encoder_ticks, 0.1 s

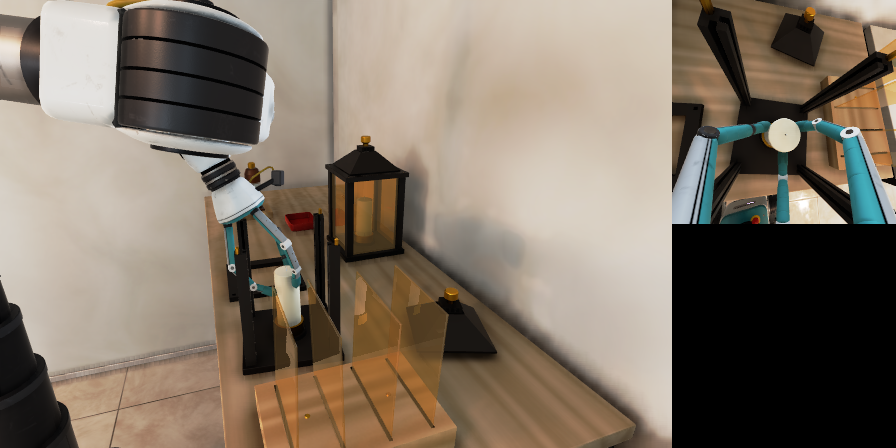R joints 83 40 -98 118 -126 93 27, 488 -157 901, 38 -25 -89, -60 -80 -2, 40, tips 0 -29 199, 22 10 198, -23 11 198. Torso joints 403. Camera 295 -761 1250, 41 84 -35, 90 -44 -1
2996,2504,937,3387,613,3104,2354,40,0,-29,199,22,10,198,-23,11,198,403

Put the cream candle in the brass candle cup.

2993,2502,936,3385,609,3103,2356,25,-1,-15,195,10,2,195,-9,-1,193,403
